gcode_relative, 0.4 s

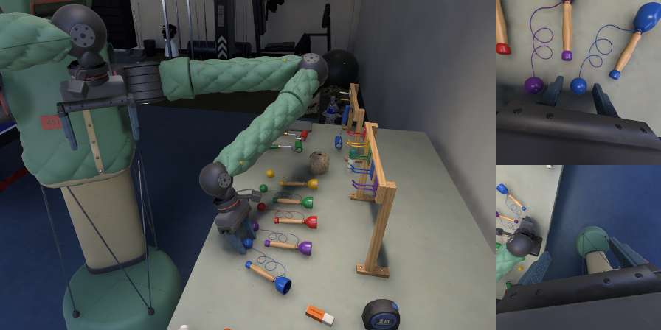R 533 106 1180, 0 0 -100, 0 -100 0, 110. L 580 402 818, 31 28 -91, 67 -74 0, 55. Camera 1225 139 1495, -79 33 -52, 38 92 0

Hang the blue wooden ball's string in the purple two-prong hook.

T2 G91 G1 X0.6 Y0.6 Z-0.1 A0.0 B0.1 C-0.5 S15.4
